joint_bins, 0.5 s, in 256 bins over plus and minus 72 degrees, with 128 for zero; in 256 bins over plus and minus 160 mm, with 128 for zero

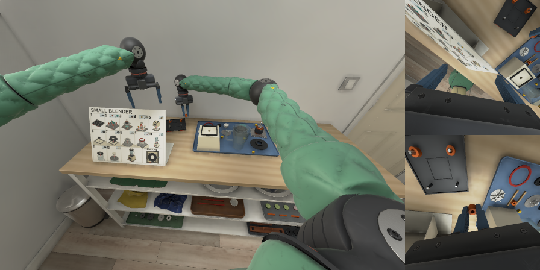R joints 92 35 -97 67 -78 96 -143, 942 -288 132, -25 2 -97, -9 -100 0, 16. L joints 95 20 -79 90 -86 102 -109, 799 -56 320, 0 0 -100, 0 -100 0, 110. Torso joints 704. Base. Camera 147 -40 595, 71 -34 -62, -42 -91 0

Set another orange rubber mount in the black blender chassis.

122 119 128 116 125 124 119 34 128 128 128 128 128 128 128 255 127 128 128 128
